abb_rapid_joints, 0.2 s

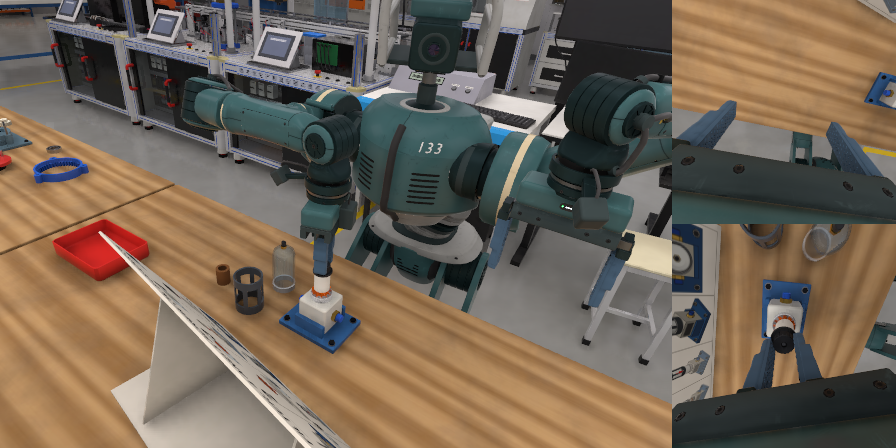R joints 109 15 -89 100 -71 92 -23, 380 9 142, 0 0 -100, -95 -32 0, 24. L joints -7 126 30 110 131 -94 34, 347 319 244, 0 0 -100, 0 -100 0, 110. Torso joints 255. Base. Camera 852 327 560, -72 -46 -52, -56 82 6
T_ROB_R: MoveAbsJ [109.2,14.6,-89.1,99.8,-70.9,92.5,-23.0], vmax, fine, tool0;
T_ROB_R: g_MoveTo 24.2;
T_ROB_L: MoveAbsJ [-7.3,126.2,30.2,110.4,130.7,-94.1,34.2], vmax, fine, tool0;
T_ROB_L: g_MoveTo 110.0;
Set_torso [255.5];
Set_base [0.0,0.0,0.0];

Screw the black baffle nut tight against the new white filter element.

T_ROB_R: MoveAbsJ [111.3,14.7,-91.5,100.0,-69.2,90.5,3.8], vmax, fine, tool0;
T_ROB_R: g_MoveTo 0.0;
